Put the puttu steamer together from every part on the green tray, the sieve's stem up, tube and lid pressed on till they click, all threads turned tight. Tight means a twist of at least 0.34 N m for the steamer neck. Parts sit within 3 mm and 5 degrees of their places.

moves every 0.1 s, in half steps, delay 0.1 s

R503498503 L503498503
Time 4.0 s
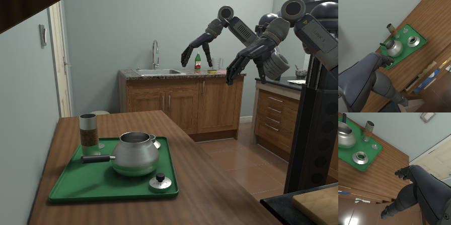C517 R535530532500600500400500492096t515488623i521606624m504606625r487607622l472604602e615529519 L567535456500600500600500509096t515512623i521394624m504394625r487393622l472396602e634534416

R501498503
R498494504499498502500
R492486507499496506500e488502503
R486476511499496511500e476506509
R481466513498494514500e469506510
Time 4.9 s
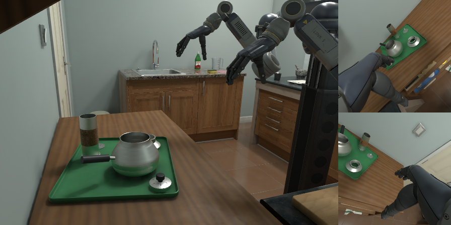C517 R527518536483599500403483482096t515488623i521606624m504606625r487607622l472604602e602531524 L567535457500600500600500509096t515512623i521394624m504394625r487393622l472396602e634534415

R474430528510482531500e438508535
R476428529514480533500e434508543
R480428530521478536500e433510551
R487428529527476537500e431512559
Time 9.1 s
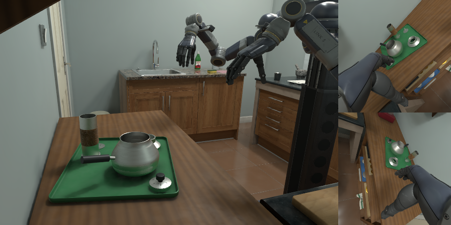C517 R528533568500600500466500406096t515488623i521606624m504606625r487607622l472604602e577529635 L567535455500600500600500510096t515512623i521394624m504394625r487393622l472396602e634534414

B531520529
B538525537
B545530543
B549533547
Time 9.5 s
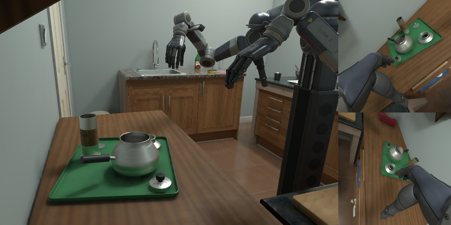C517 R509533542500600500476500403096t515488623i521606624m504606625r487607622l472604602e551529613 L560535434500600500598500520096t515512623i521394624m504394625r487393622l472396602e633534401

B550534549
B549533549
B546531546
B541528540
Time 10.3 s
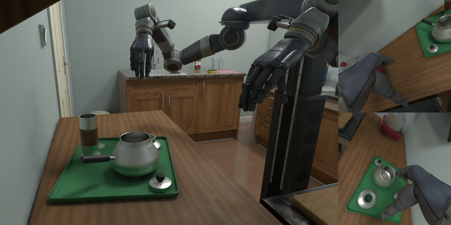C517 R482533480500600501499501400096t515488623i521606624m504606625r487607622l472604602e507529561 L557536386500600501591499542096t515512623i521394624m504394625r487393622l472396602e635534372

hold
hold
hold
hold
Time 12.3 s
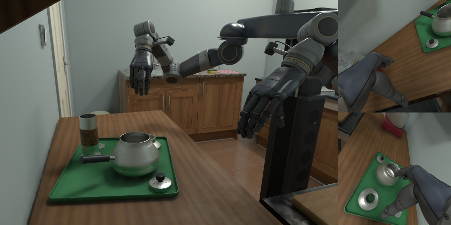C517 R482548481500600500499500400096t515488623i521606624m504606625r487607622l472604602e507543561 L557550387500600500591500542096t515512623i521394624m504394625r487393622l472396602e634549372

hold
hold
hold
L500502500
L499508499500502503500e514504506
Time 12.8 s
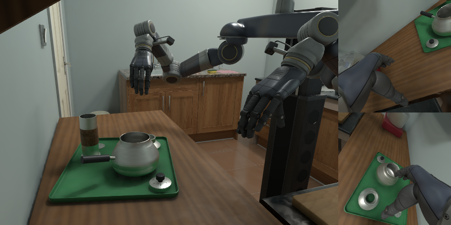C517 R483548481500600500499500400096t515488623i521606624m504606625r487607622l472604602e507543561 L557550387500600500591500542096t515512623i521394624m504394625r487393622l472396602e635549372

L497518497499502507500e531506514
L496526496499504510500e543510522
L493530496499504513500e550514529
L490534499497506517500e557514536
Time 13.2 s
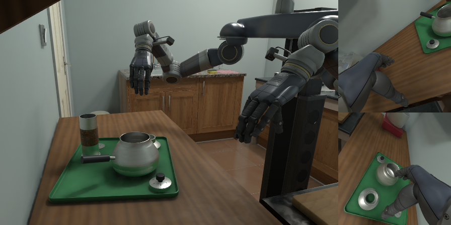C517 R483548481500600500499500400096t515488623i521606624m504606625r487607622l472604602e507543561 L555555386495600500592505540096t515512623i521394624m504394625r487393622l472396602e643551377

L490536504496508521500e563516548
L490534507496508524500e564518555
L490528513496508527500e561516560
L487520519496508530500e554518565
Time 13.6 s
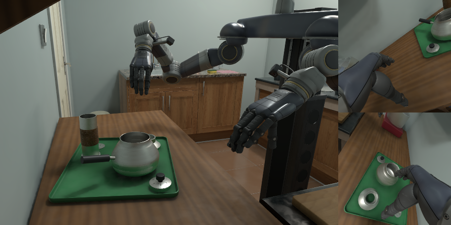C517 R483548481500600500499500400096t515488623i521606624m504606625r487607622l472604602e507544561 L552563387479598498592520534096t515512623i521394624m504394625r487393622l472396602e658555388

L487510521496506533500e547520566
L487500524496506533500e540518565
L490490524495504531500e532516559
L492484523496504530500e523512554
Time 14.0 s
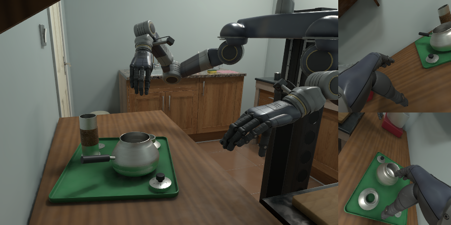C517 R483548481500600500499500400096t515488623i521606624m504606625r487607622l472604602e507543561 L548564392457590496586542529096t515512623i521394624m504394625r487393622l472396602e667559402

L493484518497502525500e517510542
L494484514497500520500e512508531
L497488509497500511500e504506518
Le501502507
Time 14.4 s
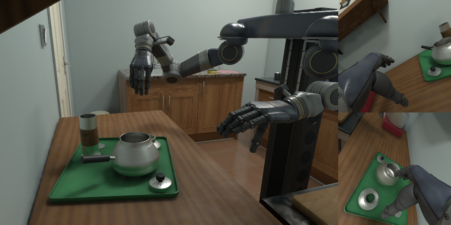C517 R483548481500600500499500400096t515488623i521606624m504606625r487607622l472604602e507543561 L546560395442581494577557527096t515512623i521394624m504394625r487393622l472396602e670560410

L501500501
hold
hold
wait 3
L504498501
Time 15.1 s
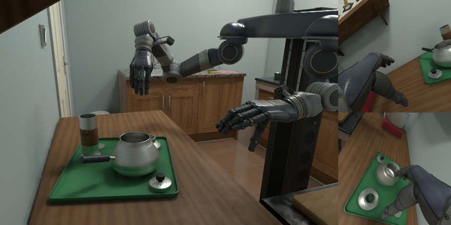C517 R483548481500600500499500400096t515488623i521606624m504606625r487607622l472604602e507543561 L546560395442581494577558527096t515512623i521394624m504394625r487393622l472396602e670560410

hold
hold
hold
R503492500 L501494501
R503480500e499480499 L501480501e500482500
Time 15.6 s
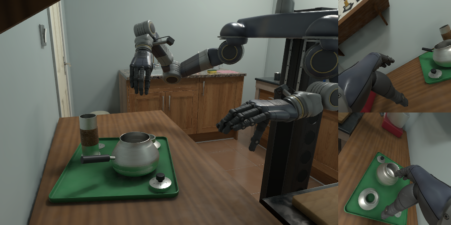C517 R483547481500600500499500400096t515488623i521606624m504606625r487607622l472604602e507543561 L546560395442581494577558527096t515512623i521394624m504394625r487393622l472396602e670560410

R501464501e500464500 L501464501e501462501
R501452501e499454499 L504452501e500454500
R501446501e497452497 L504446501e497458494
R501448501e497452497 L501448501e496458493
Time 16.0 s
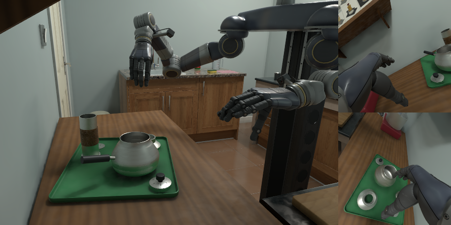C517 R483537481500600500499500400096t515488623i521606624m504606625r487607622l472604602e507534561 L546550395442581494577558527096t515512623i521394624m504394625r487393622l472396602e670551409

R503454500e499454499 L500454500e499458496
R503458500e500458500 L501458501e500458500
R501466501e503464500 L501466501e503460506
R501482501e504478501 L503482500e503472508
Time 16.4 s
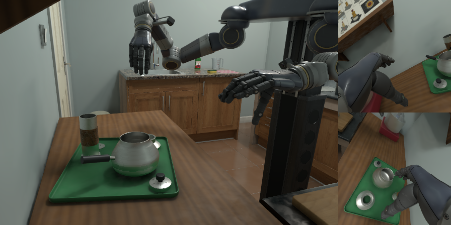C517 R483529481500600500499500400096t515488623i521606624m504606625r487607622l472604602e507526561 L546541395442581494577558527096t515512623i521394624m504394625r487393622l472396602e670544409

Le501490504
L501500501
hold
hold
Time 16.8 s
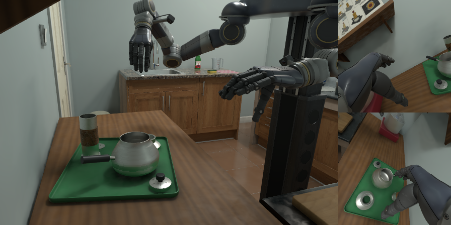C517 R482528481500600500499500400096t515488623i521606624m504606625r487607622l472604602e507524561 L546540395442581494577558527096t515512623i521394624m504394625r487393622l472396602e670540410

hold
hold
L504502501501500501500
L504510501506500500500e500506508
L506518500507498499500e496512516
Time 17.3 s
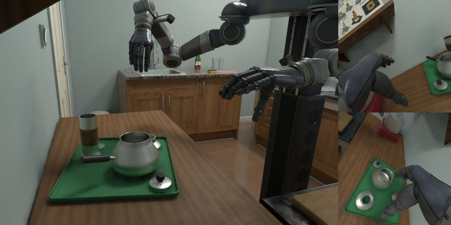C517 R483528481500600500499500400096t515488623i521606624m504606625r487607622l472604602e507524561 L546541395441581495577558527096t515512623i521394624m504394625r487393622l472396602e670540411

L504526501508498497500e497516523
L504530504510498498500e497516528
L506536508511498497500e496520533
L506540511514498497500e493522538
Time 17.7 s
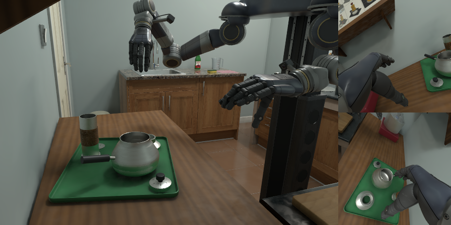C517 R482528481500600500499500400096t515488623i521606624m504606625r487607622l472604602e507524561 L547547396443582500577554533096t515512623i521394624m504394625r487393622l472396602e670544418

L503542514516498498500e491526544
L499544518517498500500e485528547
L492544526518500501500e481530548
L485542530518502504500e475530551
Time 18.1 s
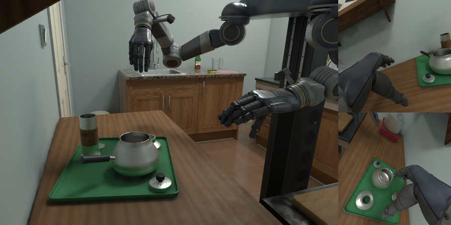C517 R483528481500600500499500400096t515488623i521606624m504606625r487607622l472604602e507524561 L547557400443582509577549540096t515512623i521394624m504394625r487393622l472396602e667550428

L479536536518504507500e468532553
L473530538517504508500e462534553
L465522541516506510500e455536548
L455514543513508513500e447534546
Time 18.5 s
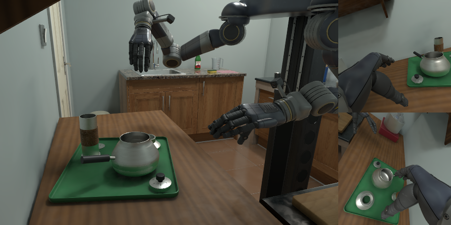C517 R482528481500600500499500400096t515488623i521606624m504606625r487607622l472604602e507524561 L541564408439577522576548544096t515512623i521394624m504394625r487393622l472396602e660557440

L447502543510508515500e442534542
L440492542506510520500e437532533
L435482537502512521500e432532526
L432472532497512523500e429530518
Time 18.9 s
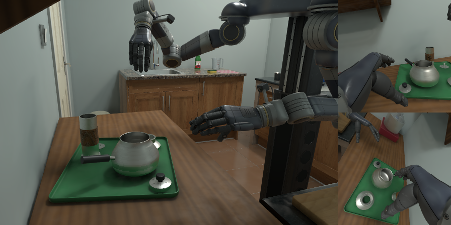C517 R482528481500600500499500400096t515488623i521606624m504606625r487607622l472604602e507524561 L529565417433568530573553543096t515512623i521394624m504394625r487393622l472396602e650562446

L431464528492512523500e429526506
L432460523486512523500e429524495
L435458518483512523500e431520485
L439458510479512521500e435518475
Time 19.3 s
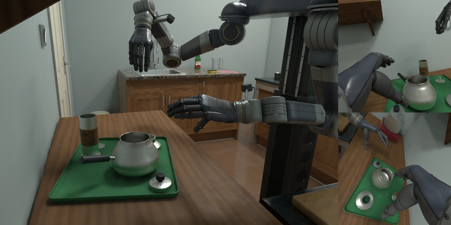C517 R482528481500600500499500400096t515488623i521606624m504606625r487607622l472604602e507524561 L511556424424557533565569531096t515512623i521394624m504394625r487393622l472396602e631569447

L445460505475512520500e439514465
L450466499472510517500
L456474496468510513500
L462484493466510512500e463502444
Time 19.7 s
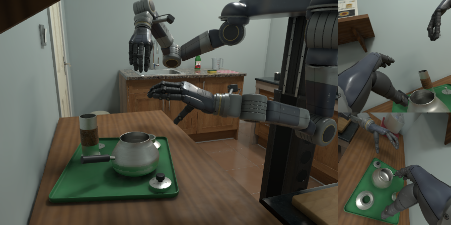C517 R482528481500600500499500400096t515488623i521606624m504606625r487607622l472604602e507524561 L500549424420552529558581513096t515512623i521394624m504394625r487393622l472396602e621571440

L470496488466508509500e473498439
L477508478463506503500e481494434
L484518476463508500500e488492435
L491528472465506499500e497488438
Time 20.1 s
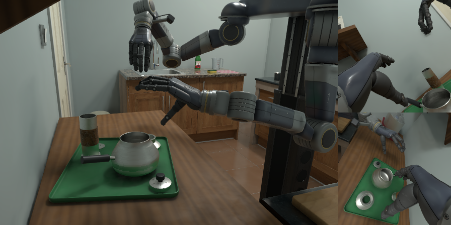C517 R482528481500600500499500400096t515488623i521606624m504606625r487607622l472604602e507524561 L492548420419555519553583484096t515512623i521394624m504394625r487393622l472396602e614570424

L497538469467506496500e504486439
L504544465469506492500e508484443
L510548462470504490500e512484448
L512550462473502490500e517484452
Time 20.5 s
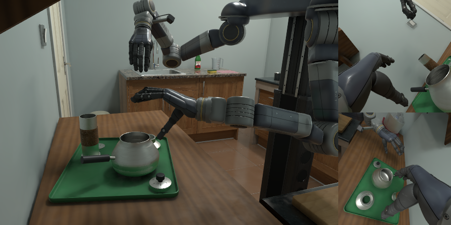C517 R482528481500600500499500400096t515488623i521606624m504606625r487607622l472604602e507524561 L491558412422562508555574461096t515512623i521394624m504394625r487393622l472396602e616567412

L518550462476502490500e518482456
L521548464480504489500e519482460
L522546466483502489500e518484467
L522542469484502490500e518486473
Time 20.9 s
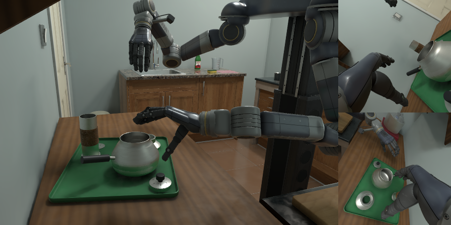C517 R482528481500600500499500400096t515488623i521606624m504606625r487607622l472604602e507524561 L495569404427568498559561448096t515512623i521394624m504394625r487393622l472396602e621564405

L521534473487502493500e517486477
L520528480490500493500e513488481
L515520484494500494500e508492486
L510512493496500496500e504496490
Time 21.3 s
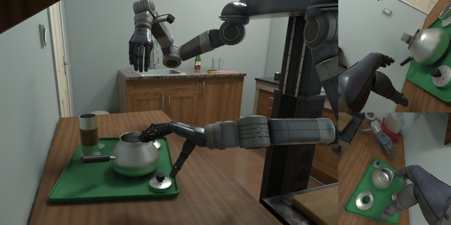C517 R482528481500600500499500400096t515488623i521606624m504606625r487607622l472604602e507524561 L499577398431572492562553443096t515512623i521394624m504394625r487393622l472396602e624562401

L506504497
hold
hold
hold
hold
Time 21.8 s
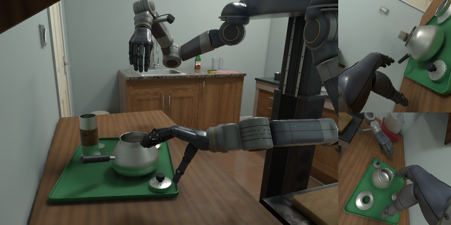C517 R482528481500600500499500400096t515488623i521606624m504606625r487607622l472604602e507524561 L500578397432573491563552442096t515512623i521394624m504394625r487393622l472396602e625562401

R503502500
R503508500e499508499 Le499504493
R501514501e499516499 Le498510487
R501522501e499524499 L501496501e498516484
R501528501e499528499 Le497520483
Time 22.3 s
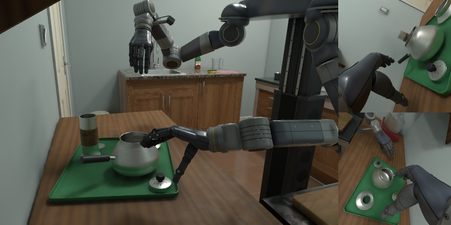C517 R482530481500600500499500400096t515488623i521606624m504606625r487607622l472604602e507526561 L500578397432573491563552442096t515512623i521394624m504394625r487393622l472396602e625563399

R503532500e499534499 Le497522480
R503534500e499536499 L503498500e498524479
R504536501e499538499 Le496526479
R503536503e499538499 Le496526479
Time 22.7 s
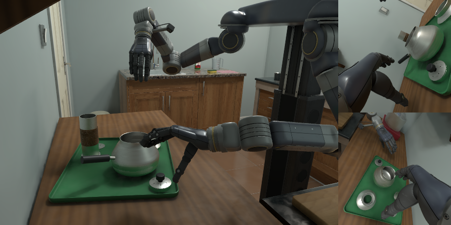C517 R482538481500600500499500400096t515488623i521606624m504606625r487607622l472604602e507535561 L500578397432573491563551442096t515512623i521394624m504394625r487393622l472396602e624569395

R501534501e499536499 Le494522480
R501530501e499530499 Le494520483
R503524500e499526499 L501500501e494516486
R503518500e499518499 Le496512490
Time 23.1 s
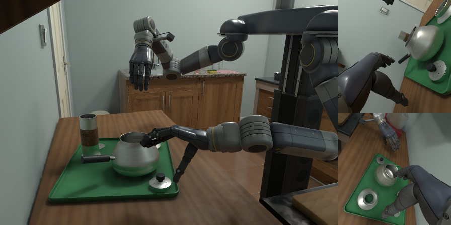C517 R483546481500600500499500400096t515488623i521606624m504606625r487607622l472604602e507542561 L500578397432573491563551442096t515512623i521394624m504394625r487393622l472396602e624574391

R501510501e500512500
R501504501
hold
hold
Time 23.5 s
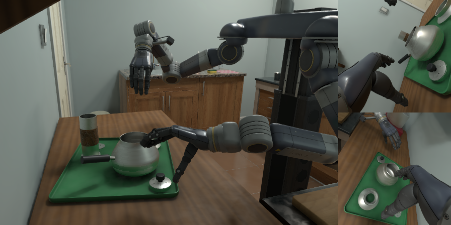C517 R482548481500600500499500400096t515488623i521606624m504606625r487607622l472604602e507543561 L500578397432573491563552442096t515512623i521394624m504394625r487393622l472396602e624575390

R503514500500498500500t500501501i500499501m500498500r500498500l500499501 L487500504500504500500t500499500i500501500m500502500r500502500l500501501
R503530500t500510501i500490501m500490500r500490500l500493504 L468498510503506500500t500490501i500510501m500510500r500510500l500507504
R503548500500496500500t500509503i500494502m500495501r500493500l500495503 L444498517503510500500t500488501i500513501m500512500r500512500l500508504
R501566499500494500500t500527503i500486502m500491500r500494500l500495503 L427496523503512500500t500485501i500513501m500512500r500512500l501508504
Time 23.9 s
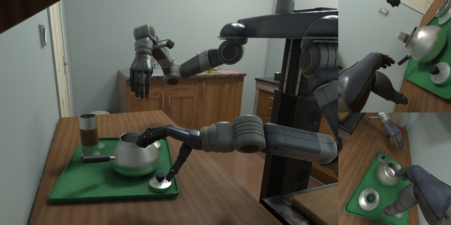C517 R483554481500600500501500400088t515495624i521599626m504599626r488599622l472599605e509548561 L493578399432573495560552440085t515503624i521404625m504403625r488402622l472402606e616572387

R501582499500492500500t500503500i500498500m500500499 L413494526504514499500t500487500i500512500m500512500r500512500l501508503
R503588500499490501500t501519500i500491501m500495500r500498500e531546503 L405494528504514499500t500488500i500511500m500512500r500512500l500508503
R503590500499490501500t500490498i500504499m500499500e533542504 L403494531504516499500t500488500i500510500m500512500r500512500l500509502
R503588500500492500500t500507500i500496500m500494500 L407494529504516499500t500495500i500502500m500501500r500506500l500508501
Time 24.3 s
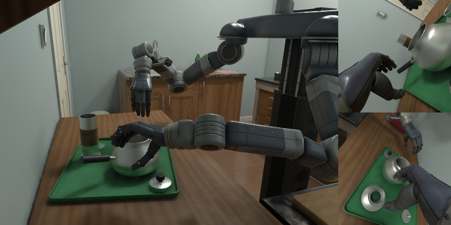C517 R483573480500600500508500400067t515511626i521591627m504595626r488597622l472597606e516558562 L472577405434575505554553435054t515488624i521419626m504418625r488418622l472412609e594565383

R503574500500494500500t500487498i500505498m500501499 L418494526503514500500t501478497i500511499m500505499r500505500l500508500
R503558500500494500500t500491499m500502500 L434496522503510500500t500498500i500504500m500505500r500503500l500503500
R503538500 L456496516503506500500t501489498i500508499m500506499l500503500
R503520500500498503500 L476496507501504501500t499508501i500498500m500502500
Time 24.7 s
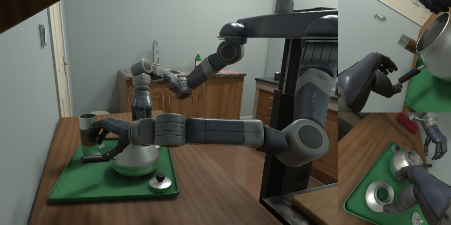C517 R483587480501600500512500401082t515499625i521596625m504596625r488597622l472597606e521564561 L457577411435575513549554432037t516477624i521426625m504423625r488422622l472419610e577559388

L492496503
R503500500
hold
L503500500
